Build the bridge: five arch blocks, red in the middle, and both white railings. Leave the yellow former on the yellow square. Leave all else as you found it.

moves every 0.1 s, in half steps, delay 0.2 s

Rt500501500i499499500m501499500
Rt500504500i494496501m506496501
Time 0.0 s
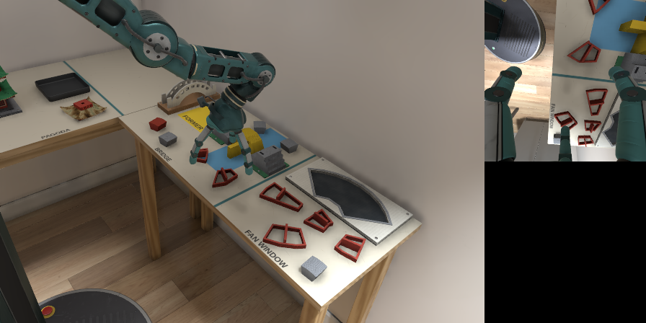C536 R500647463500600500595500530148t500416653i573542653m427542653e462564441

Rt500523506i482490505m518490505
Rt500529507i482489505m518489505
Rt500529505i484491503m516491503
Rt500533499i490494500m510494500
Rt500536494i493496499m507496499
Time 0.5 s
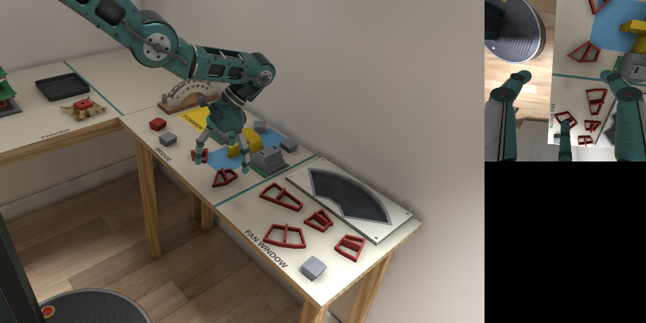C536 R500647463500600500595500530117t500436658i559534657m441534657e462564441

Rt500535490i494496499m506496499
Rt500533484i494496498m506496498
Rt500530481i494496498m506496498
Rt500527477i494497498m506497498
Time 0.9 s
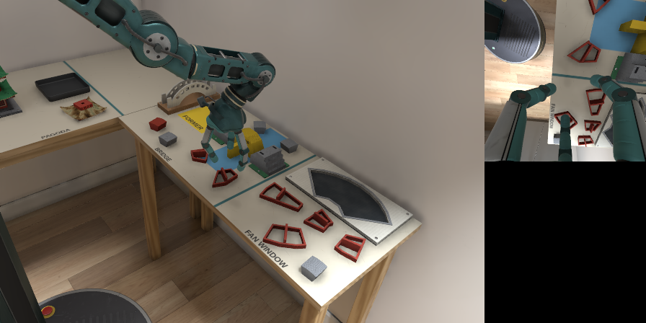C536 R500647463500600500595500530070t500479654i547527656m453527656e462564441

Rt500521479i494497497m506497497
Rt500517482
Rt500514485
R494502498498508502500t500509484
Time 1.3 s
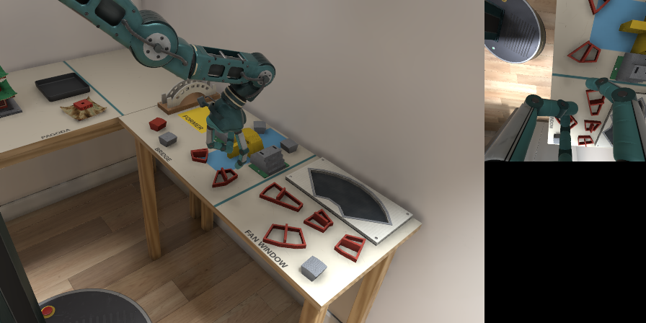C536 R500647463500600500595500530054t500515627i539523654m461523654e462564441

R484506497497520508500t500504491
R473512494497534514500t500500495
R465518492495548518500t500499496
R459522493495558520500t500499496
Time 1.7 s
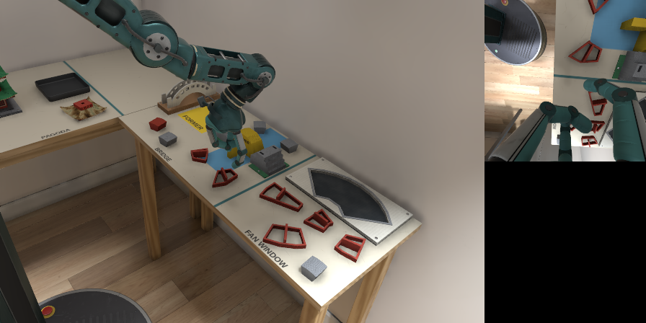C536 R498647462498600499597503524060t500529609i537521652m463521652e462564441

R458524495497562518500t500500496
R460522495499556514500
R464518497501546510500
R466514496502540506500
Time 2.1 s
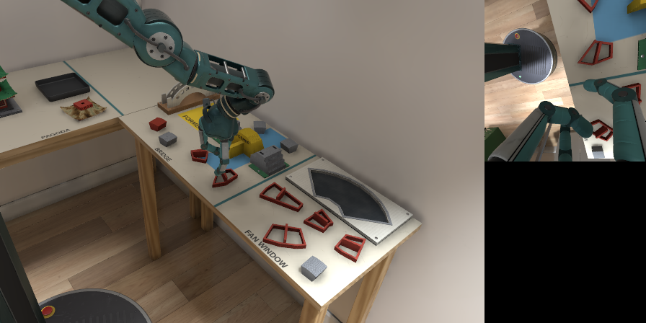C536 R490651461484599500598515486059t500528604i537521652m463521652e464564437

R464512495504536502500
R455512483506536502500t500500501
R446510472510540505500
R438510468513548511500t500500502
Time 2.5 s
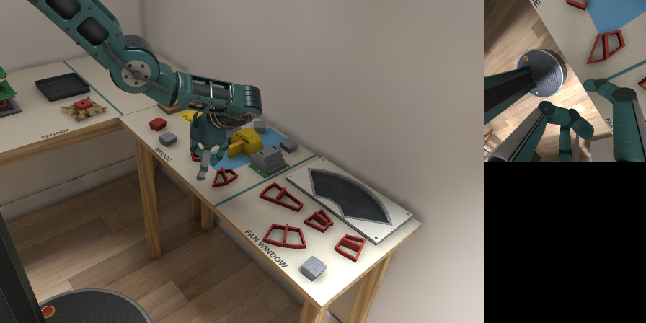C536 R483654461480598506588520458059t500529603i537521652m463521652e453575430

R438514470515556515500t500501502
R438518474515562515500t500501502
R438522478515564513500
R438522480517564509500t500500501
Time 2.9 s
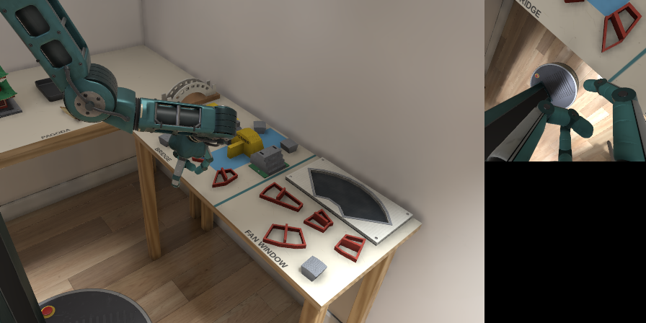C536 R471657456478595521569530434059t500529605i537521652m463521652e434585419

R439522482517562507500
R439522482516560505500
R441520484516560503500
R451518485514550501500
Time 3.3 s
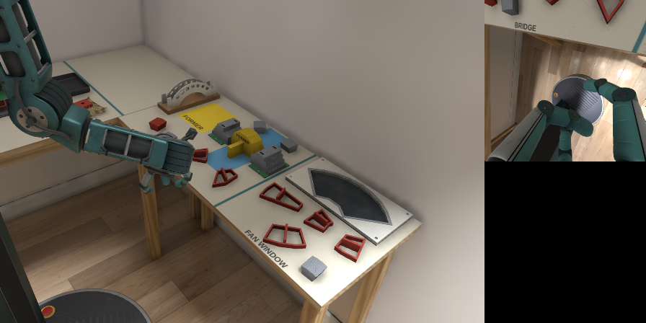C536 R458661452485590540531543415060t500530607i537521652m463521652e412590414

R463514491510538501500
R480508495506522500500
R492504499502510500500
hold
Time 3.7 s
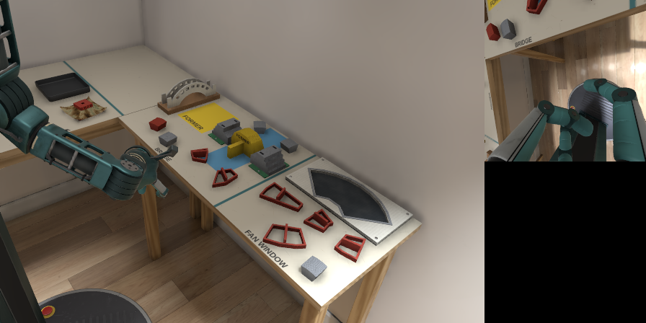C536 R448664449500585552499552415060t500530607i537521652m463521652e394589417

hold
hold
R498500500 B502500503
B508500512
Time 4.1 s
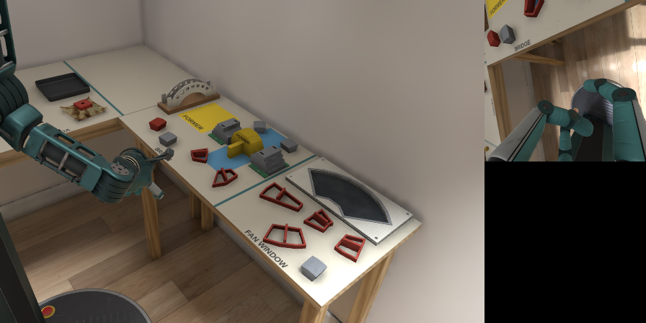C536 R448665449503585553495553415060t500530607i537521652m463521652e392589418

R500500500 B516500524
B525501537
B533501548
R504502504 B540502558
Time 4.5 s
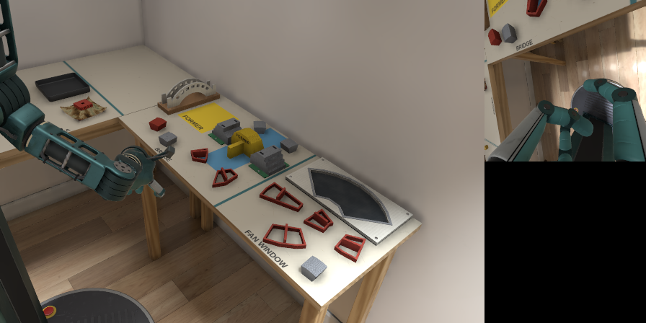C536 R448664452502585553498553415060t500530607i537521652m463521652e394589419

B546503566
B551503574
B554504577
B556504581
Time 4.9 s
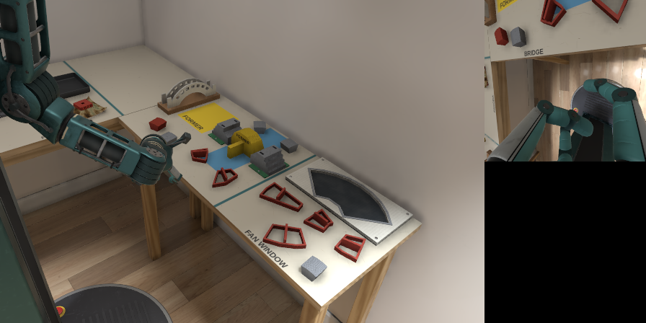C536 R455665467493585553511553416060t500530607i537521652m463521652e406589425

B557505583
B558504582
B556504580
B552504575
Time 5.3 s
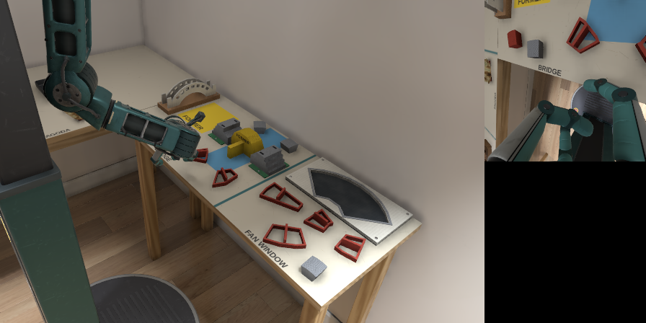C536 R461665490481585549530553421060t500530607i537521652m463521652e423589438

B548504570
B543503561
B537502551
B529502541
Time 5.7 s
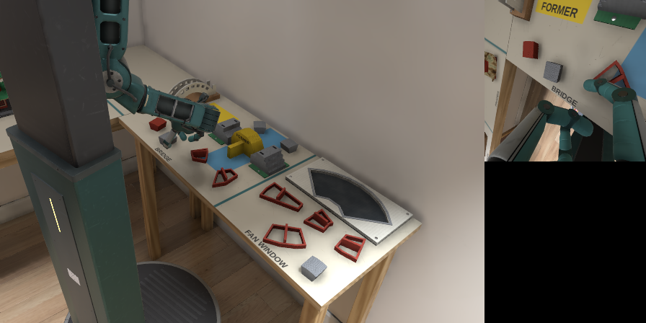C536 R461665513471585544547553429060t500530607i537521652m463521652e435589454

B521501530
B513501518
R500498496 B505501509
B500501516
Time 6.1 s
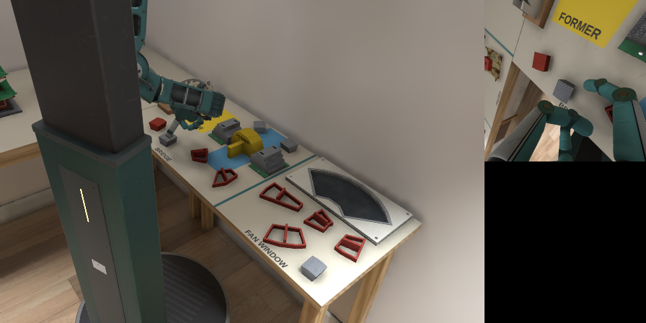C536 R459665527465585540555553435060t500530607i537521652m463521652e441589464

B499501532
B500501548
B500501548
B500501535
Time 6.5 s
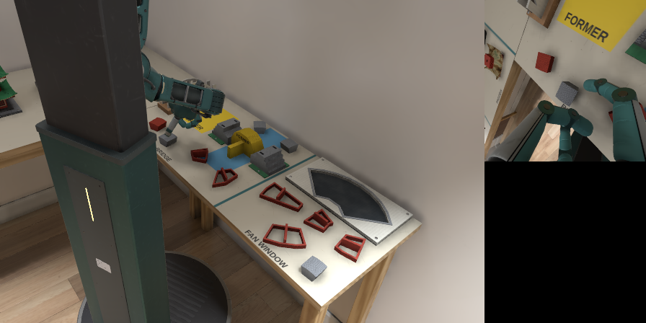C536 R456664528463585538558553438060t500530607i537521652m463521652e441589465

hold
hold
hold
hold
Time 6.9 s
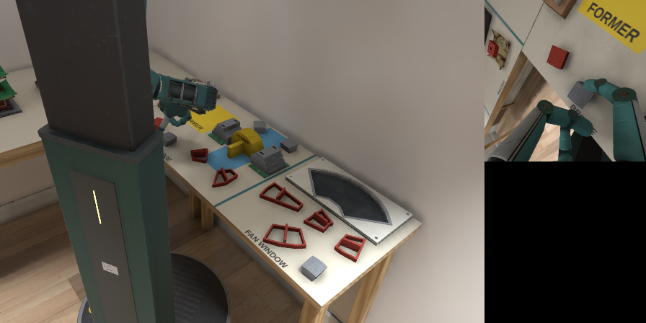C536 R449665529460585534564553445060t500530607i537521652m463521652e440589465

hold
hold
R500516502 B500500500
R500532502500498500500
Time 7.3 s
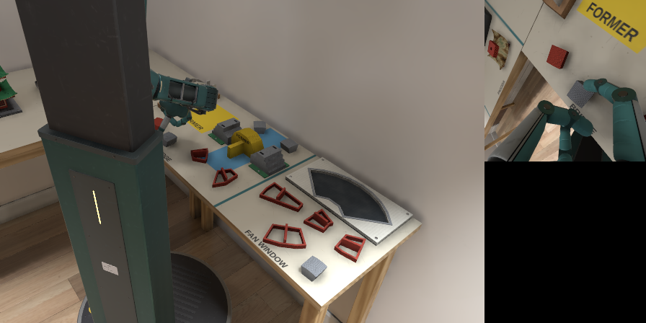C536 R449664528460585535564553444060t500530607i537521652m463521652e440589465

R500540502
R500538502
R500536500
R500530500
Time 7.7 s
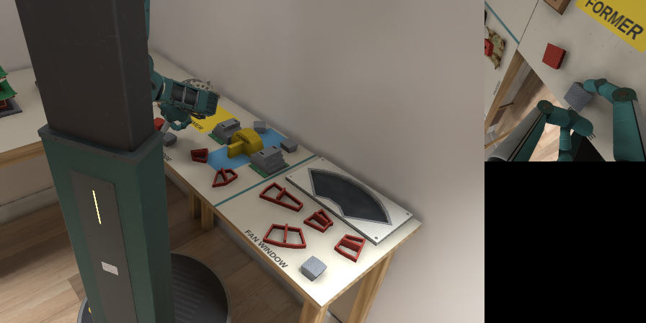C536 R449670529460585534564553445060t500530607i537521652m463521652e443589467

R500518500
hold
hold
hold
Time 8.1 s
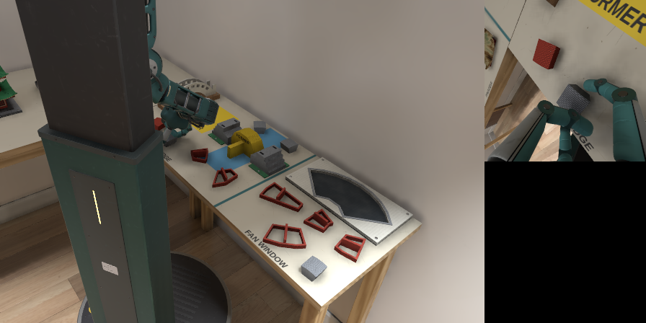C536 R449676529460585534564553445060t500530607i537521652m463521652e447590470

Ri490494500m510494500
Ri492496503m508496503
Ri492496503m508496503
Ri492495502m508495502
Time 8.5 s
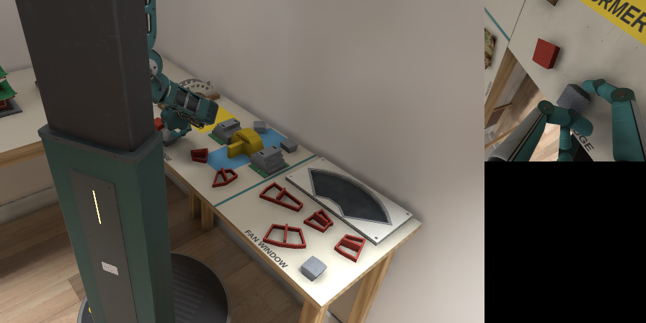C536 R449676529460585534565553445053t500530607i532519652m468519652e447590470

Ri490494500m510494500
Ri490494500m510494500
Ri489493499m511493499
Ri487493498m513493498
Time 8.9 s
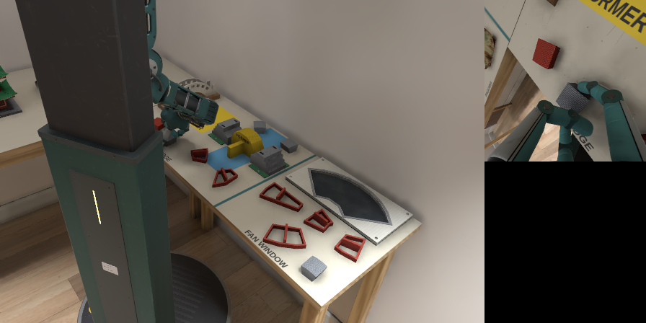C536 R449676529460585534565553445046t500530607i528516656m472516656e447590470

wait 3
R498482500
R500460500
R508440503498500496500
R521430507491502491500
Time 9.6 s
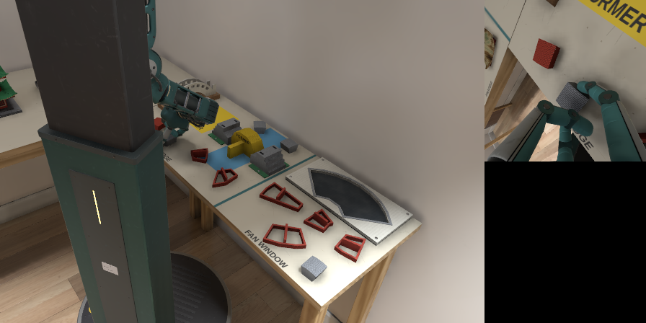C536 R449674529460585534565553445046t500530607i528516658m472516658e446590469

R545432511482504479500
R569444515474506470500
R590466522467508462500
R600484527461510459500
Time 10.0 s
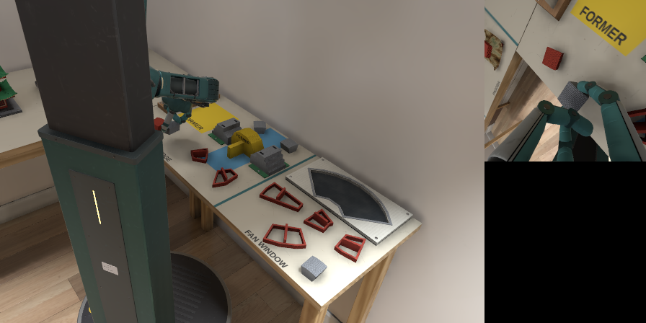C536 R454661530467590529567544441046t500530607i528516658m472516658e440589464

R604496529459510457500
R604500527457510457500
R606500525457510457500
R604502525457510457500
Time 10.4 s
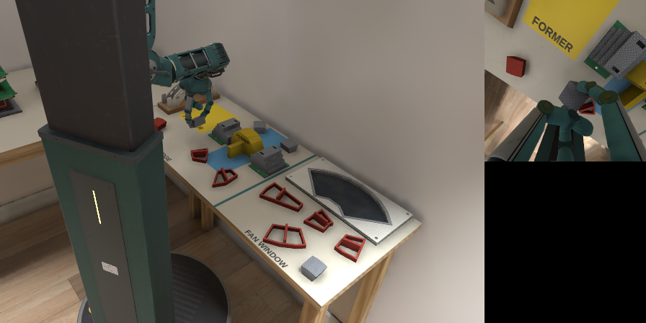C536 R474657533494600505571508430046t500530607i528516658m472516658e448590469

R594512523459508461500
R580524520464506467500
R553534512476504478500
R525536506
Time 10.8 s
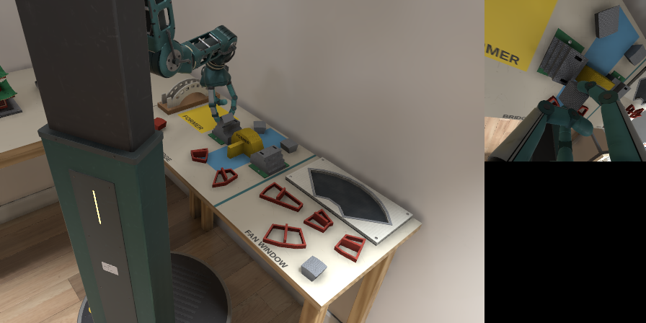C536 R496658537522594474562467429046t500530607i528516658m472516658e459589485

R506524500
R502508498
R500500498500500500500
hold
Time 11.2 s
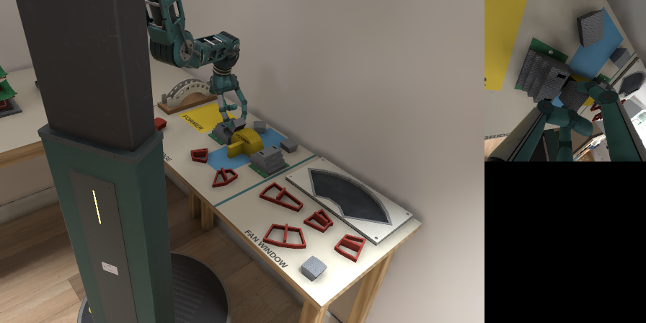C536 R503664539530588464557453433046t500530607i528516658m472516658e463587493

hold
hold
R498512496500500498500
R498522494500498496500
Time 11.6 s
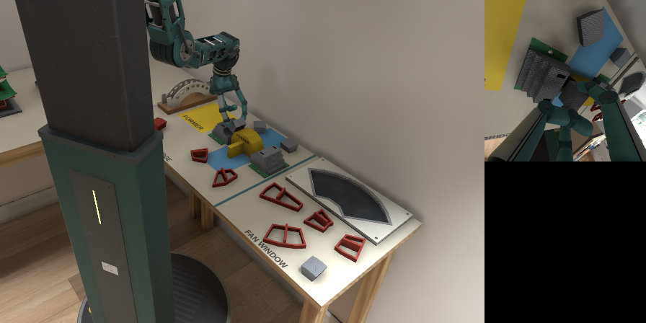C536 R503664539530588464557453433046t500530607i528516658m472516658e464587493

R498526494
R500522496
R502522496
R504522494
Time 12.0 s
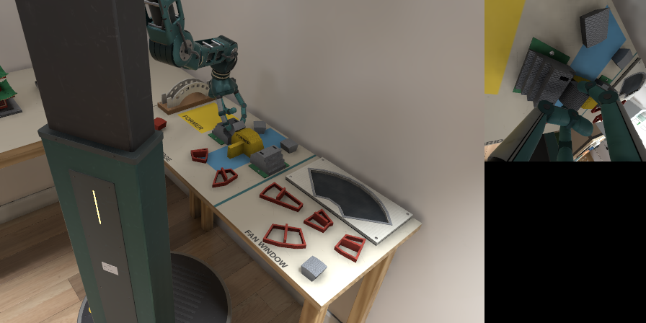C536 R503667538532588464557452433046t500530607i528516658m472516658e463587493

hold
R502506498
hold
hold
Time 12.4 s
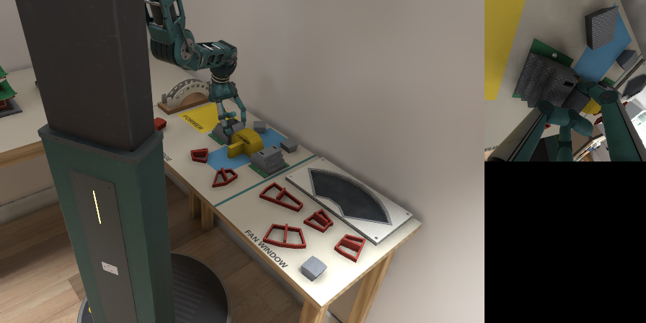C536 R503670538532588464557452433046t500530607i528516658m473516658e464587494

Ri507504500m492504500
Ri511506499m489506499
hold
Ri507504498m492504498
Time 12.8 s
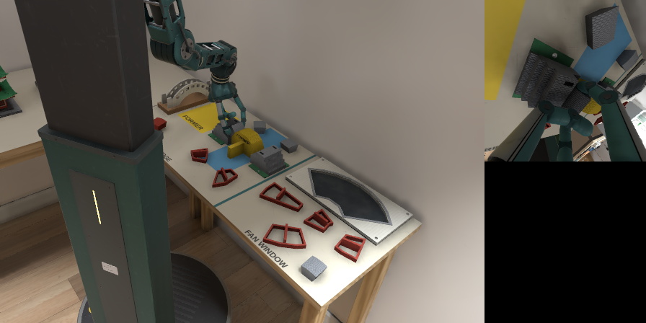C536 R503671538532588464557452433047t500530607i529517658m472516658e464587494

Ri502501497m498501497
Rm500500497
Ri499499497m501499497
hold
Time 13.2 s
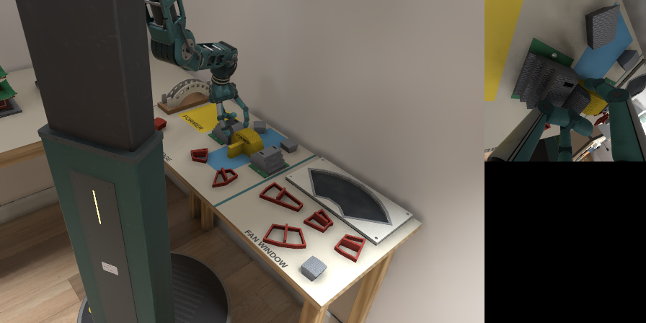C536 R503671538532588464557452433062t500530607i538522656m462522656e464587494

hold
R502476498500498500500i500500499
R508454497500492500500
R527452490502472502500
